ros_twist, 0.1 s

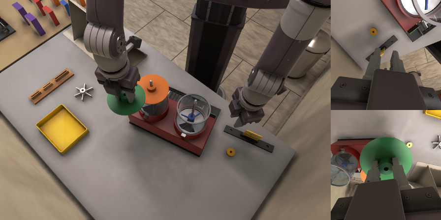R 483 -202 1108, -1 1 -100, -4 -100 -1, 29. L 425 135 1017, 0 0 -100, -90 -44 0, 24. Base. Camera 756 -5 1667, -42 -12 -90, -27 96 0

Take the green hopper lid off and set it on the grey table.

right_twist: {linear: {x: 0.036, y: -0.156, z: -0.167}, angular: {x: 0.00, y: 0.00, z: -0.33}}
right_gripper: {position: 0.018}
left_twist: {linear: {x: 0.036, y: -0.118, z: 0.109}, angular: {x: -0.01, y: 0.02, z: 0.74}}
left_gripper: {position: 0.024}
cmd_vel: {linear: {x: 0.000, y: 0.000}, angular: {z: 0.00}}
